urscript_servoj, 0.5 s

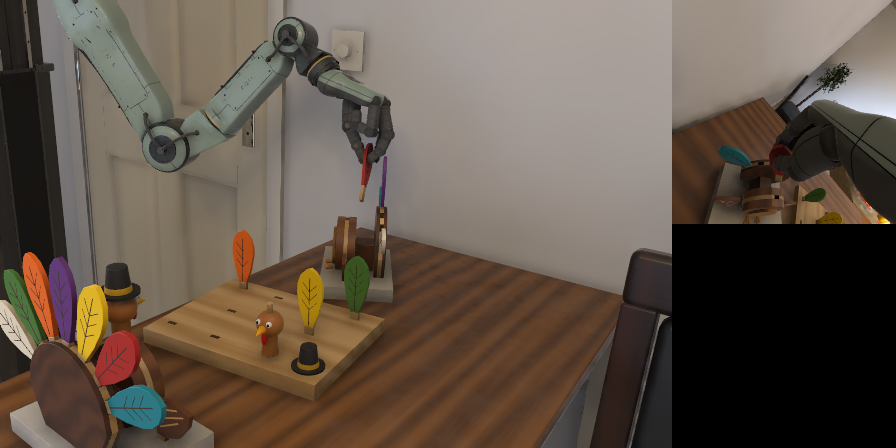R joints -4 25 113 -16 -91 3, 704 -6 222, 17 -18 -97, 97 -14 20, 1, tips 19 45 148, 31 64 150, 8 65 149, -14 52 68. Torso joints 635. Camera 925 -1183 477, -22 92 -32, 97 24 4
servoj([-0.0724, 0.4329, 1.9684, -0.2832, -1.5805, 0.0516])
rq_move(254)
set_thumb([0.019, 0.045, 0.148])
set_index([0.031, 0.064, 0.150])
set_middle([0.008, 0.065, 0.149])
set_ring([-0.014, 0.052, 0.068])
set_torso([0.635])

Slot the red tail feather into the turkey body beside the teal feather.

servoj([-0.1031, 0.5103, 1.8592, -0.1366, -1.6104, -0.2066])
rq_move(255)
set_thumb([0.022, 0.063, 0.142])
set_index([0.029, 0.055, 0.146])
set_middle([0.007, 0.057, 0.145])
